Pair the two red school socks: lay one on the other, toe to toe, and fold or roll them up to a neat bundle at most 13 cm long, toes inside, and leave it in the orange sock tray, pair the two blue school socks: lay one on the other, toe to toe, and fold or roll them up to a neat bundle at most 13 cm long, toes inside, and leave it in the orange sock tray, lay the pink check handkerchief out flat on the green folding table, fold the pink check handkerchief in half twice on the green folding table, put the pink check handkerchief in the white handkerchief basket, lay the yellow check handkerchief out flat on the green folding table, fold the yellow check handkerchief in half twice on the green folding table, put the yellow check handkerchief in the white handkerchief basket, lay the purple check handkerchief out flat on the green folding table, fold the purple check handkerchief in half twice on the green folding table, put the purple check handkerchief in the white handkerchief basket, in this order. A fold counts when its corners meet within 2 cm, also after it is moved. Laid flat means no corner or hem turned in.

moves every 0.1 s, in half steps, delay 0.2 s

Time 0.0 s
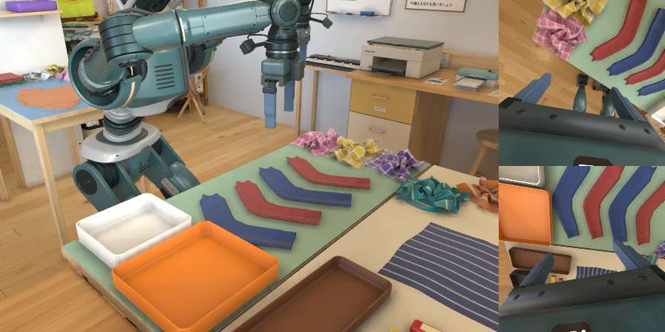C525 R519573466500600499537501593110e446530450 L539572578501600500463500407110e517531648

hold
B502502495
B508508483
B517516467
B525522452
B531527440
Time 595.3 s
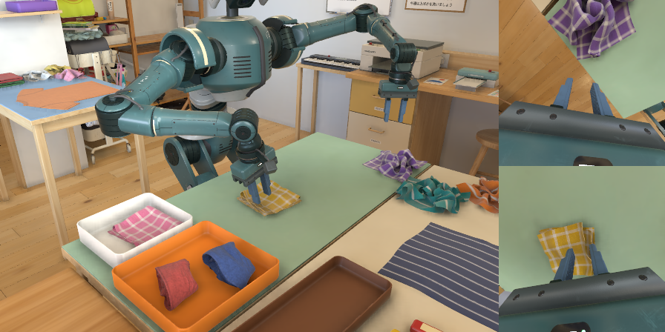C525 R510633485519596519430527434029e425577484 L620614579500600500400500506035e606542650

R500514500498500501500
hold
hold
R500500500
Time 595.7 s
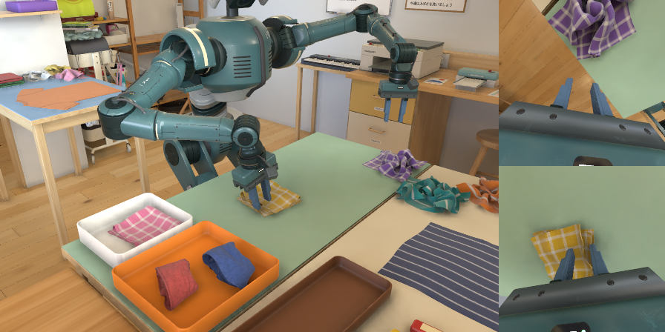C525 R511637485518597517430524433029e426579484 L620614579500600500400500506035e606542650

hold
hold
hold
R500500500502500500495
R500502500502500499491
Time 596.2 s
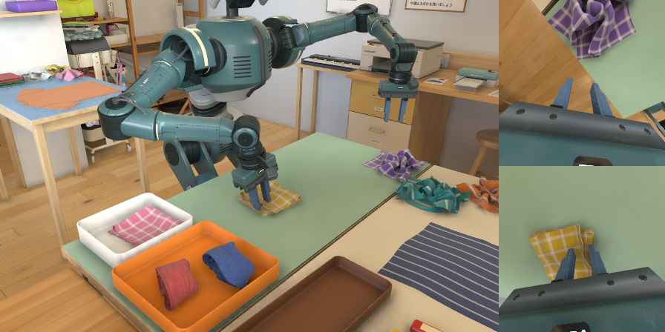C525 R511637485518597516430524433026e426579484 L620614579500600500400500506035e606542650

R500502500503500497500
R498502501503500497495
R498502501503500497500
R500502502503500497497
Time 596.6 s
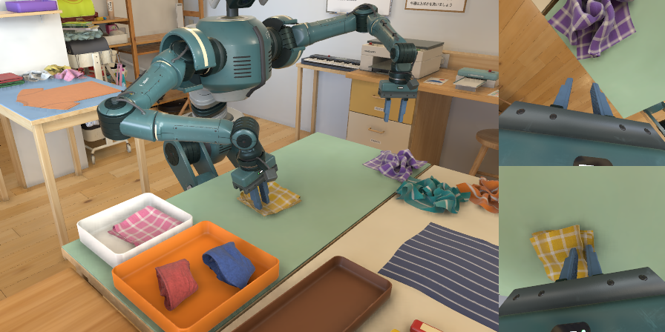C525 R511638485519597518430526434013e426579484 L620614579500600500400500506035e606542650

R500502500
R498502500502500499492
R498502500503500497500
hold
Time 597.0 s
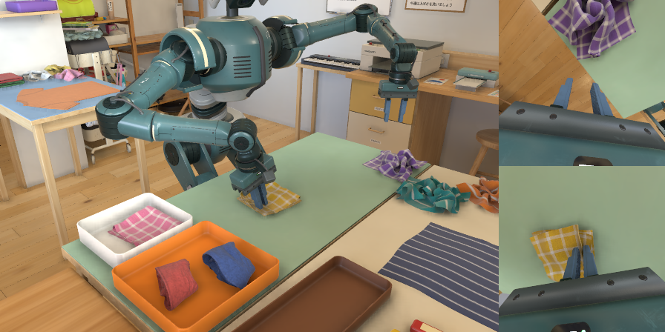C525 R510638485521596520431529434004e425579485 L620614579500600500400500506035e606542650

hold
R500502502
hold
hold
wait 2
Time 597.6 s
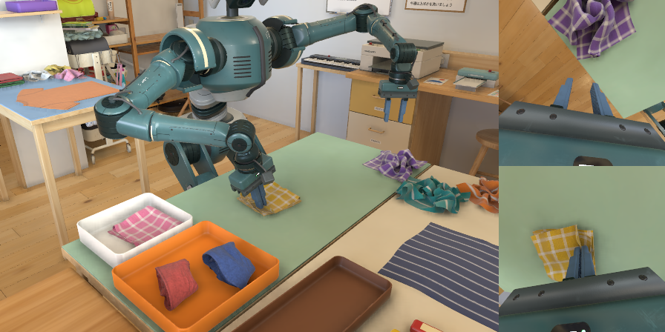C525 R510638486522595521431530434002e424578485 L620614579500600500400500506035e606542650

R500498500502500499500
R500494500503500497500
R500490500503502495500
R500488500505502495500
R500488500506502493500
R498490500506504491500
